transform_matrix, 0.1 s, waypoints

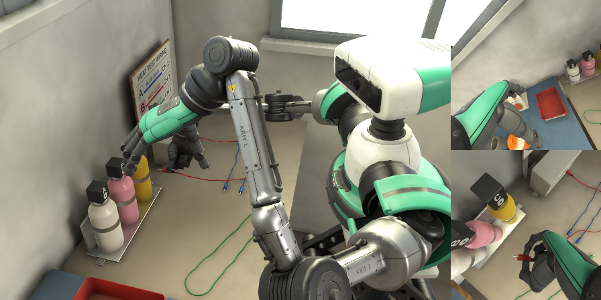R 564 -198 191, 26 64 -72, 4 -75 -66, 1, tips 16 35 106, 22 56 108, 6 45 63, -10 43 56, -22 42 51. L 461 205 569, 0 0 -100, -100 0 0, 96, tips 15 12 123, 21 -106 124, 4 -106 125, -13 -107 122, -28 -104 102. Base. Camera 338 723 989, 4 -80 -60, -100 -5 0
right matrix: 0.964 0.040 0.264 0.564 -0.144 -0.754 0.641 -0.198 0.225 -0.656 -0.721 0.191; gripper: 0.001; thumb: 0.016 0.035 0.106; index: 0.022 0.056 0.108; middle: 0.006 0.045 0.063; ring: -0.010 0.043 0.056; little: -0.022 0.042 0.051
left matrix: 0.001 -1.000 -0.002 0.461 -1.000 -0.001 0.000 0.205 0.000 0.002 -1.000 0.569; gripper: 0.096; thumb: 0.015 0.012 0.123; index: 0.021 -0.106 0.124; middle: 0.004 -0.106 0.125; ring: -0.013 -0.107 0.122; little: -0.028 -0.104 0.102
base: 0.000 0.000 0.000

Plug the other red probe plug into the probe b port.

right matrix: 0.942 -0.091 0.324 0.584 -0.296 -0.683 0.668 -0.165 0.161 -0.725 -0.670 0.203; gripper: 0.000; thumb: 0.019 0.043 0.102; index: 0.021 0.047 0.103; middle: 0.006 0.044 0.064; ring: -0.010 0.042 0.056; little: -0.021 0.041 0.052
left matrix: 0.001 -1.000 -0.001 0.460 -1.000 -0.001 0.000 0.204 0.000 0.001 -1.000 0.568
